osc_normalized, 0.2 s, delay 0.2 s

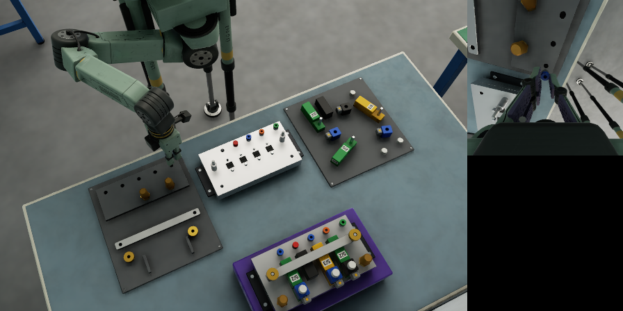R 507 -205 71, 1 0 -100, -96 -29 -1, 14. Base. Camera 1079 -246 1149, -41 17 -90, 41 91 -2

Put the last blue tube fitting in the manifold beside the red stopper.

[0.063, 0.319, 0.027, 0.000, 0.000, 0.000, 1.00, 0.000, 0.000, 0.000]
